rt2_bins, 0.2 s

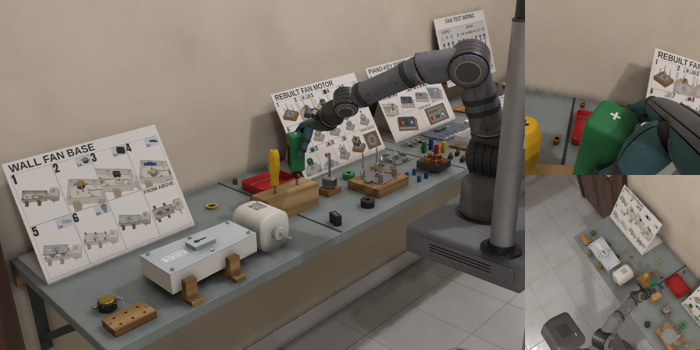R 510 229 179, 29 37 -88, 87 -49 8, 54, tips 13 6 104, 18 72 105, 3 73 105. Base. Camera -574 1328 703, 70 -62 -36, -68 -73 -5

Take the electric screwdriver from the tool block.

0 129 129 129 108 145 126 84 128 128 128 128 128 128 128 128 128 128 128 128
